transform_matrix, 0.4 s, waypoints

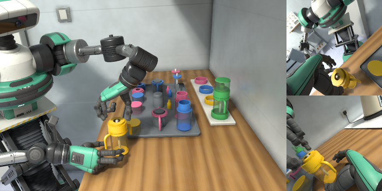R 548 71 40, -2 94 -34, 100 2 0, 74, tips 15 3 124, 24 91 125, 6 92 125, -10 40 66, -21 39 61. L 540 113 140, 0 -1 -100, 86 51 0, 66, tips 16 -6 124, 24 -87 125, 6 -87 125, -10 -40 63, -22 -39 57. Base. Camera 1083 -320 516, -63 66 -41, 74 67 -5
right matrix: -0.011 1.000 -0.020 0.548 0.340 0.023 0.940 0.071 0.940 0.004 -0.340 0.040; gripper: 0.074; thumb: 0.015 0.003 0.124; index: 0.024 0.091 0.125; middle: 0.006 0.092 0.125; ring: -0.010 0.040 0.066; little: -0.021 0.039 0.061
left matrix: -0.505 0.863 0.001 0.540 0.863 0.505 -0.009 0.113 -0.009 -0.004 -1.000 0.140; gripper: 0.066; thumb: 0.016 -0.006 0.124; index: 0.024 -0.087 0.125; middle: 0.006 -0.087 0.125; ring: -0.010 -0.040 0.063; little: -0.022 -0.039 0.057
base: 0.000 0.000 0.000

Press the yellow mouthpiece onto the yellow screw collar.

right matrix: -0.012 1.000 -0.023 0.548 0.339 0.025 0.940 0.028 0.941 0.003 -0.339 0.046; middle: 0.006 0.091 0.125; little: -0.021 0.039 0.060
left matrix: -0.677 0.736 0.003 0.530 0.736 0.677 -0.007 0.180 -0.007 -0.002 -1.000 0.154; gripper: 0.033; thumb: 0.015 -0.023 0.124; index: 0.024 -0.069 0.125; middle: 0.006 -0.068 0.125; ring: -0.010 -0.041 0.066; little: -0.022 -0.039 0.060
